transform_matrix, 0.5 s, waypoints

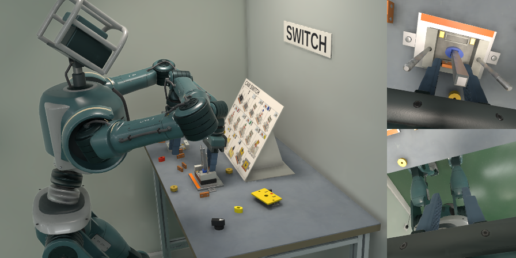R 276 -120 1023, -17 -1 -99, 0 -100 1, 33. L 438 63 855, -16 -1 -99, 0 100 -1, 33. Base. Camera 29 -1456 1586, 21 91 -35, 97 -25 -7
right matrix: 0.985 0.001 -0.170 0.276 0.000 -1.000 -0.006 -0.120 -0.170 0.006 -0.985 1.023; gripper: 0.033
left matrix: -0.986 -0.001 -0.165 0.438 0.001 1.000 -0.008 0.063 0.165 -0.008 -0.986 0.855; gripper: 0.033
base: 0.000 0.000 0.000

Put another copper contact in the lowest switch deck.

left matrix: -0.985 0.051 -0.162 0.441 0.052 0.999 0.000 0.076 0.162 -0.009 -0.987 0.961; gripper: 0.045
